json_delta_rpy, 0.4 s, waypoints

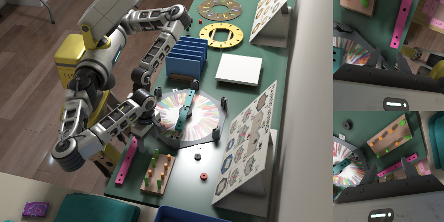R 300 -293 154, 0 0 -100, -37 -93 0, 68. L 227 -137 79, -1 -27 -96, -100 0 1, 47. Base. Camera 611 -1177 1227, -18 69 -70, 98 21 -5

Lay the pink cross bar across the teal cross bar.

{"right": {"position": {"x": 0.3, "y": 0.2, "z": 0.1}}, "left": {"position": {"x": -24.1, "y": -50.2, "z": -33.7}, "rotation": {"roll": -4.1, "pitch": -0.8, "yaw": -1.5}}, "base": {"forward": 0.1, "left": -0.1, "turn_left": 0.0}}
